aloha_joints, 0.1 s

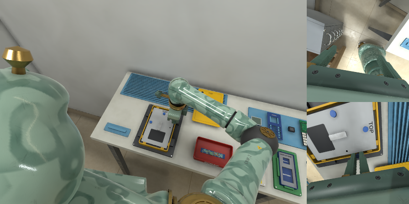R joints 73 41 -78 100 106 -108 13, 480 -194 48, 0 0 -100, 98 -18 0, 9. L joints 98 73 -97 125 118 -102 84, 388 323 132, 0 0 -100, 0 -100 0, 110. Torso joints 315. Base. Camera 64 -167 751, 58 9 -81, 14 -99 -1
[1.710, 1.272, -1.689, 2.179, 2.055, -1.777, 1.463, 1.00, 1.276, 0.708, -1.362, 1.750, 1.841, -1.888, 0.221, 0.09, 0.315, 0.000, 0.000, 0.000]

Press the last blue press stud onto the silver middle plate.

[1.710, 1.271, -1.689, 2.179, 2.054, -1.777, 1.464, 1.00, 1.259, 0.705, -1.391, 1.831, 1.822, -1.881, 0.306, 0.00, 0.315, 0.000, 0.000, 0.000]
